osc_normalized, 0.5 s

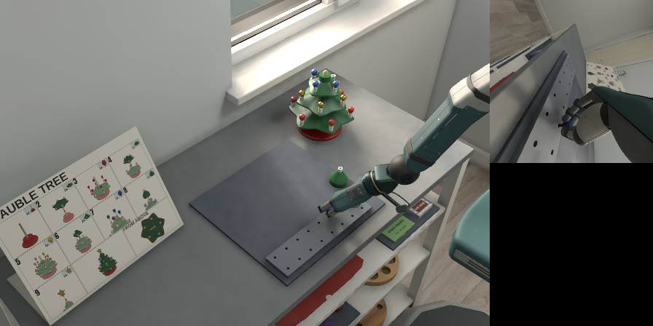R 426 291 44, 51 -9 -85, 31 95 8, 7, tips 13 36 124, 24 55 125, 6 62 125. Camera -145 1190 1195, 52 -52 -68, -71 -71 0

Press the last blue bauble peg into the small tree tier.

[0.000, 0.001, 0.080, 0.000, 0.000, 0.000, 1.00, 0.000, -0.029, 0.014, 0.001, 0.011, 0.003, 0.002, 0.013, 0.007]
